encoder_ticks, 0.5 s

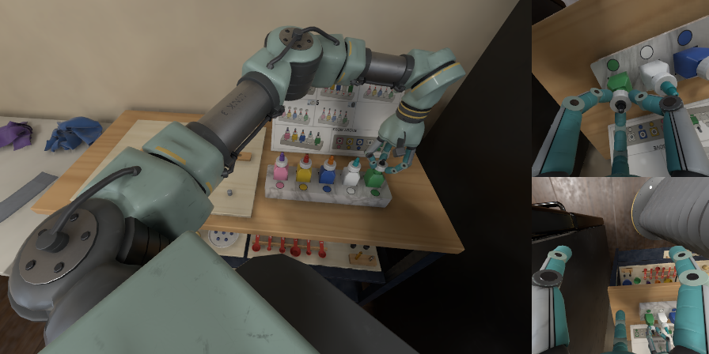R joints 155 48 -138 130 -80 88 124, 335 -255 1122, 0 0 -100, 0 100 0, 142, tips 0 -82 147, 71 41 147, -71 41 147. L joints 101 13 -107 65 -105 98 154, 606 83 981, 0 0 -100, -70 71 0, 27, tips 0 22 146, 18 -10 146, -19 -11 146. Torso joints 370. Base. Head 41 49. Camera 85 50 1402, 50 43 -75, 65 -76 0
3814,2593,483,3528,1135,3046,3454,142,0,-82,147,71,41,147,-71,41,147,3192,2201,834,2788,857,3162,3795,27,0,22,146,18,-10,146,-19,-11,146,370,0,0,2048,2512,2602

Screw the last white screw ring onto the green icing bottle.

3812,2592,483,3526,1135,3046,3453,142,0,-82,147,71,41,147,-71,41,147,3194,2197,814,2784,878,3141,3419,12,0,10,141,4,-2,139,-5,-2,139,370,0,0,2048,2511,2602
